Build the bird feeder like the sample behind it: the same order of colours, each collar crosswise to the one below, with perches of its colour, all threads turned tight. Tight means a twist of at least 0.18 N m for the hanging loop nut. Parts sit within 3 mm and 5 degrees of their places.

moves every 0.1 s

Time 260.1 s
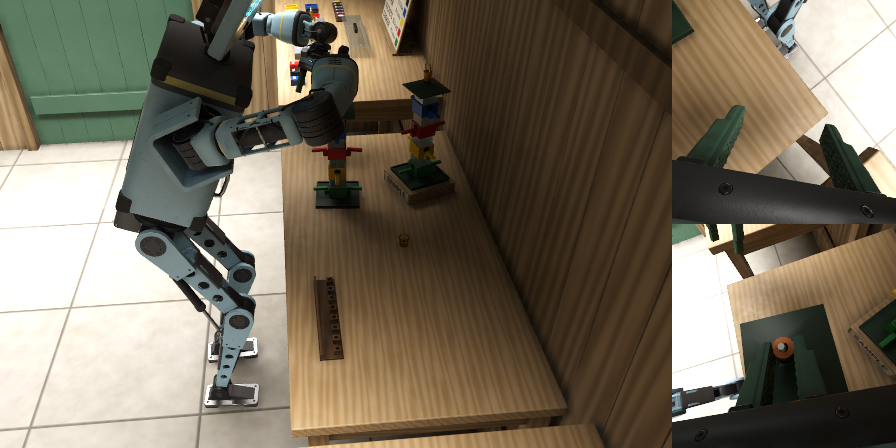C538 R498722672501574567600500499019e487676559 L471758750469590470431500572072e415710792

R500504503
R499504502
R498503501500500500500
R498501499
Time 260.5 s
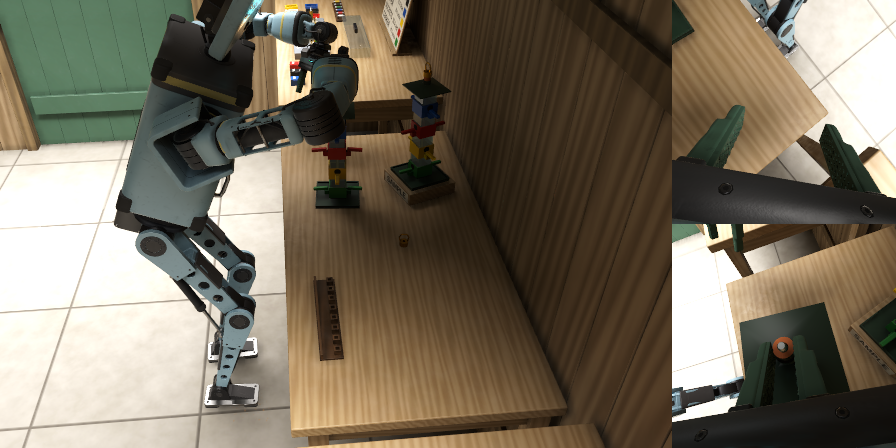C538 R498723672501574567600500499019e487676559 L471758750469590470431500572072e415710792

R499500498
R500500498
R502500498
R503500499
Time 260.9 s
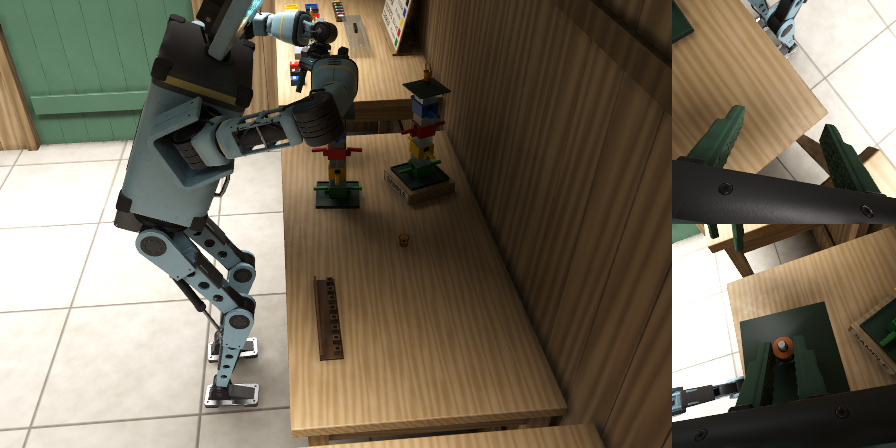C538 R498723672501574567600500499019e487676558 L471758750469590469431500572072e415710792

R504500501
R504500502
R503501503
R500502502
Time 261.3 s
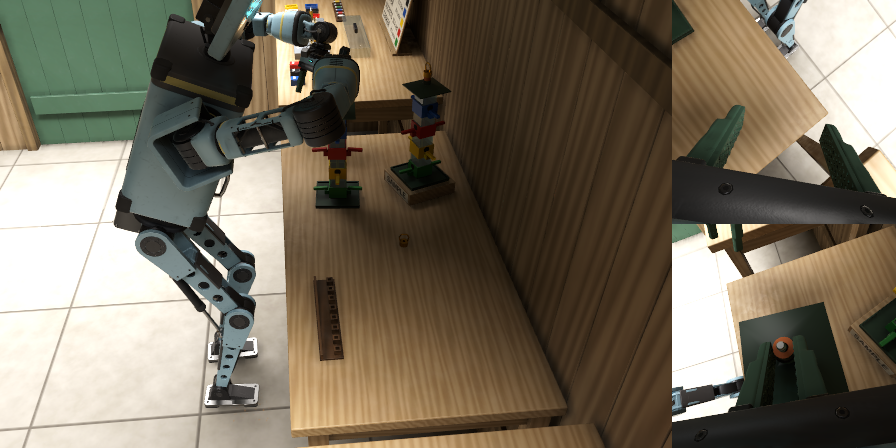C538 R498723672500574567600500500019e488677559 L471758750469590470431500572072e415710792

R499503500
hold
hold
R501502501499500500523
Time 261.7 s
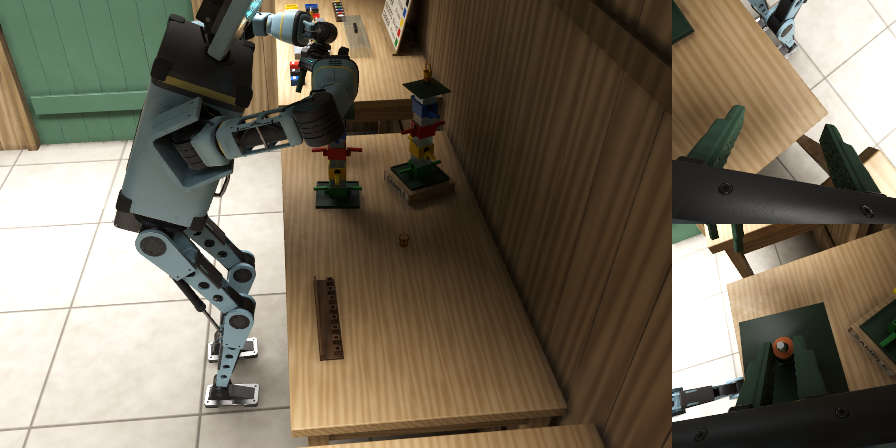C538 R498723672501574567600500500019e488677559 L471758750469590470431500572072e415710792

hold
hold
R500500500
R499499499
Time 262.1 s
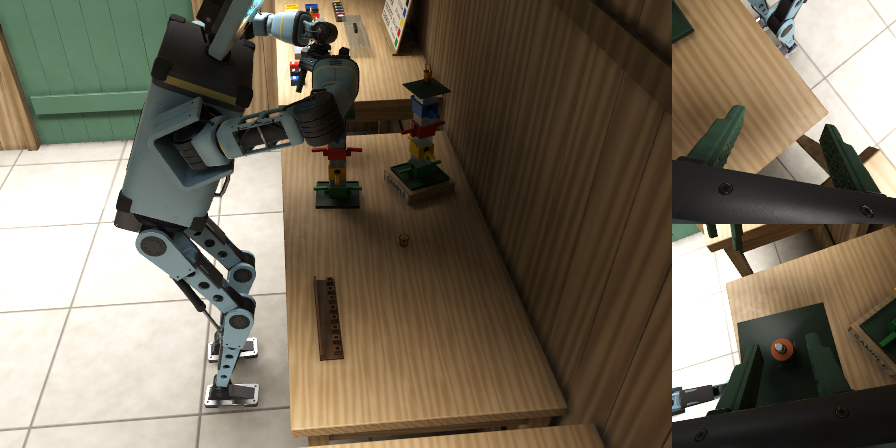C538 R498724673501575567600500500042e488677559 L471758750469590470431500572072e415710792

R500495497
R500489494
R501483486
R503480477499498500506
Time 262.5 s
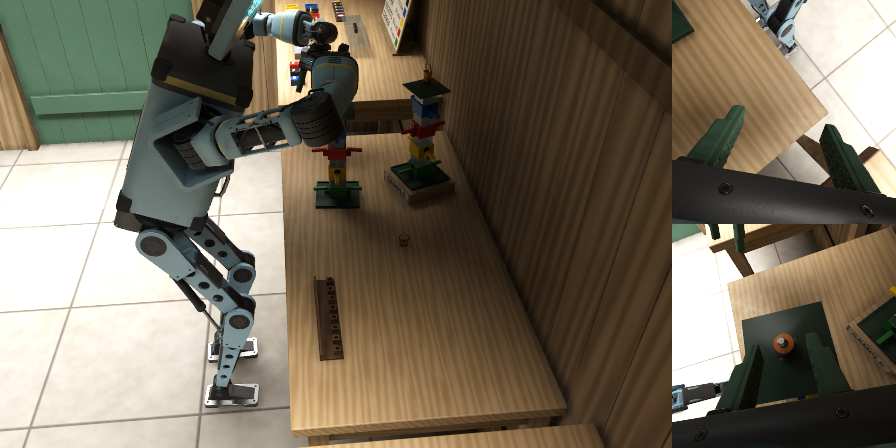C538 R498719669501575567600500499042e486676556 L471758750469590469431500572072e415710792

R508485472498495500500
R514493471496491500500
R523504469493486500500e501512492
R530512467491482499500
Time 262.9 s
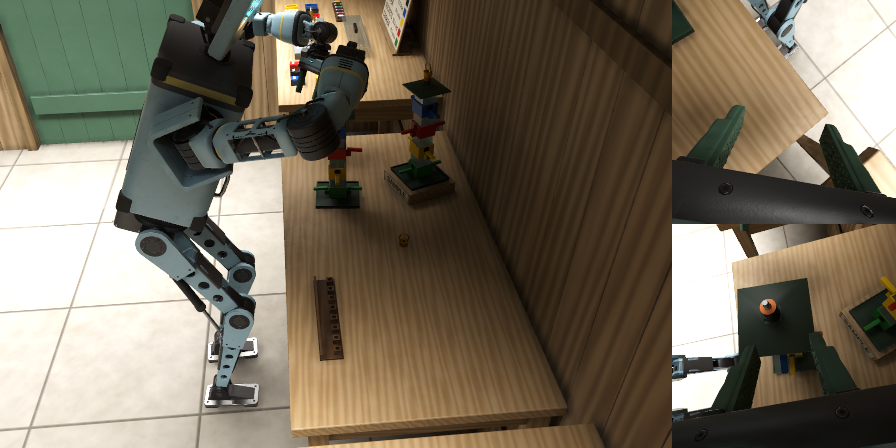C538 R504716656493579561599500513048e485680549 L471758750469590470431500572072e415709792

R532519465490481498500
R531524465490480497500
R530528467490479495500
R529532469490479494500
